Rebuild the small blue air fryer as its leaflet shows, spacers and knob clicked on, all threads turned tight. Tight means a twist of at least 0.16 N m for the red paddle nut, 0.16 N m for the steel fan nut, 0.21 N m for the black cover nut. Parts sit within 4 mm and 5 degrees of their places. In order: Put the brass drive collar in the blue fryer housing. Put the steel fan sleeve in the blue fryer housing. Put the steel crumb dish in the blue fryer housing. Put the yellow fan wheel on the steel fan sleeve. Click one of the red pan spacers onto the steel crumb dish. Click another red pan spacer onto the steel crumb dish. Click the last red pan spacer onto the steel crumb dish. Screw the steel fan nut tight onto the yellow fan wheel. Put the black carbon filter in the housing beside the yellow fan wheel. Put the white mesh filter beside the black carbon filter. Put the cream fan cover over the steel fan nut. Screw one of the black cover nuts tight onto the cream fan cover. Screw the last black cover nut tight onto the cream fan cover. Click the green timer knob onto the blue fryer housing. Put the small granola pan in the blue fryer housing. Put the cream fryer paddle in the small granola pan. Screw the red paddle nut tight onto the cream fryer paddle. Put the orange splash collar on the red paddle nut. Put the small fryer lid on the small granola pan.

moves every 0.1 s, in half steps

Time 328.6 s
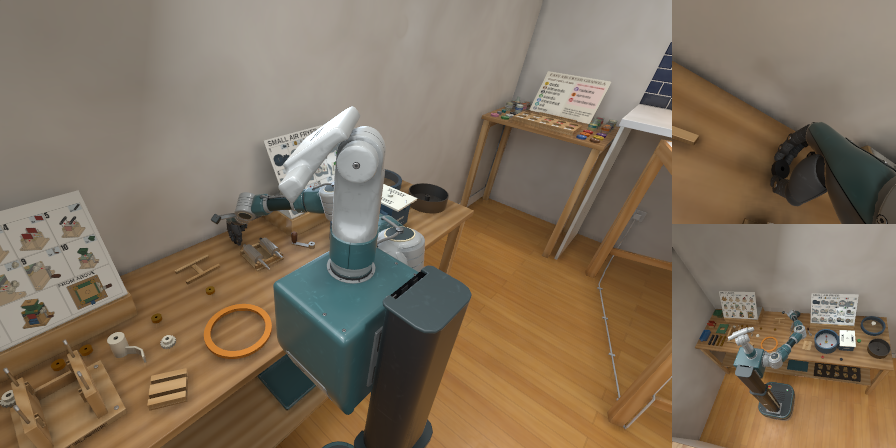C534 R420702513501600500441500581020t515528624i524560626m506563625r490540563l479539557e511629469

R501490497i499493498r500500497l501500497
R501474497m500494497
R501448497r500500497
R500426496i498493498r500500497l500500498
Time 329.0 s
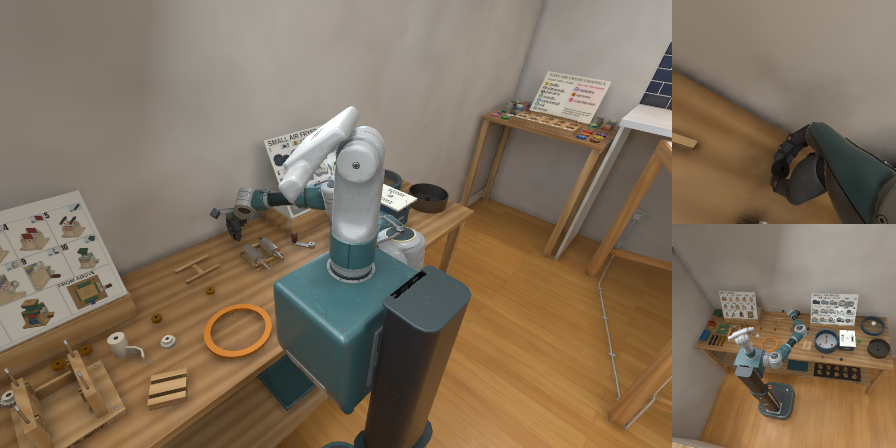C534 R420695513500600500441500581019t515528624i525560625m507563625r490540560l480539555e512626470

R500408496e512456508
R501396497e511448506
R505392491500496500500m499494498r500501498l500501498e516448508
R514394481498488501500e530450510
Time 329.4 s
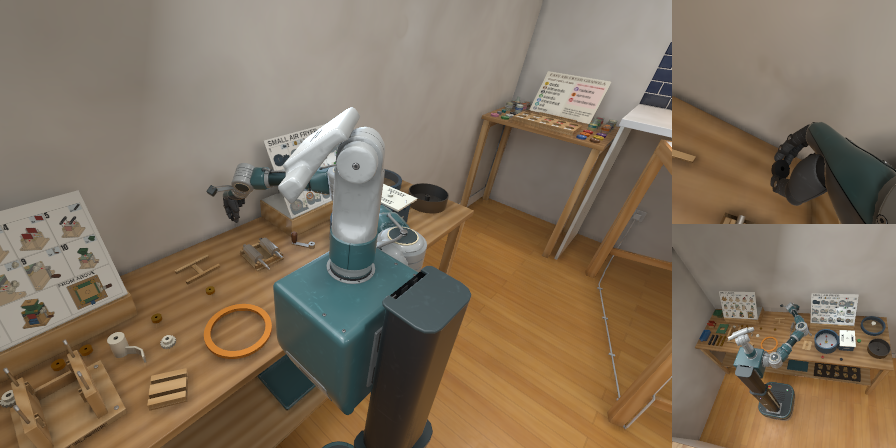C534 R421674513500600500440500580019t515528624i524560626m506563625r490540558l479540552e516616472

R531412466498478501500
R552432447500470500500r499501499l500501499
R564458433500466500500
R565478431500468500500
